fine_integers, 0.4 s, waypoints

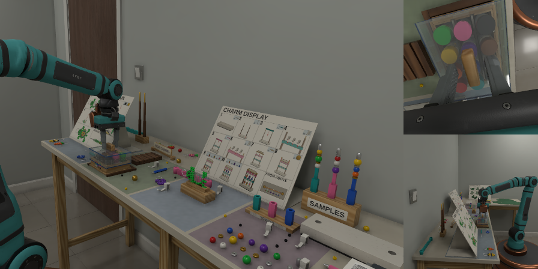R 455 156 897, 0 0 -100, -100 1 0, 40. Base. Camera -104 -912 1233, 69 68 -23, 71 -70 5
45485,15587,89665,22113,-22278,6,4012,0,0,0

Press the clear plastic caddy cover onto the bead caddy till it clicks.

44139,15100,96685,22055,-22337,-78,4012,-9,-40,-1
